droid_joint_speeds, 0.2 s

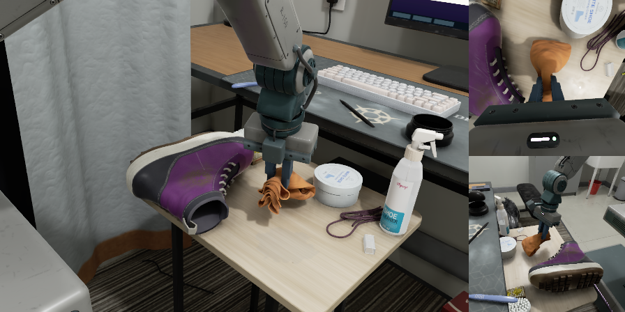R joints -63 53 31 90 -32 35 -6, 100 595 649, -9 20 -97, 92 38 -1, 15. Torso joints 317. Camera 480 76 1040, -60 64 -48, 71 70 5

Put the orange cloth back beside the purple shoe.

[-0.58, 0.04, -0.32, -0.39, 0.13, 0.12, 0.85, 0.92, 0.000]
